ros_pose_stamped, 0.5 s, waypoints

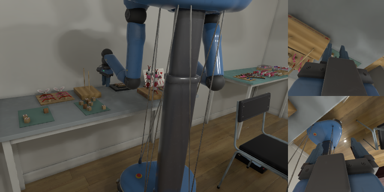R 219 -216 93, 0 0 -100, 0 -100 0, 94. L 369 368 112, 11 5 -99, -74 -66 -11, 28. Base. Camera -983 403 512, 91 -22 -34, -22 -97 6
right_pose: {position: {x: 0.2194, y: -0.2156, z: 0.0928}, orientation: {x: -1.000, y: 0.000, z: -0.001, w: 0.001}}
right_gripper: {position: 0.0940}
left_pose: {position: {x: 0.3693, y: 0.3683, z: 0.1119}, orientation: {x: -0.910, y: 0.410, z: -0.039, w: 0.044}}
left_gripper: {position: 0.0281}
base: {forward: 0.0000, left: 0.0000, turn_left: 0.000}

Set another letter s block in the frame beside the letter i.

right_pose: {position: {x: 0.2195, y: -0.2157, z: 0.0927}, orientation: {x: -1.000, y: 0.000, z: -0.001, w: 0.001}}
left_pose: {position: {x: 0.2512, y: 0.4626, z: 0.0893}, orientation: {x: -0.946, y: 0.323, z: -0.008, w: 0.024}}
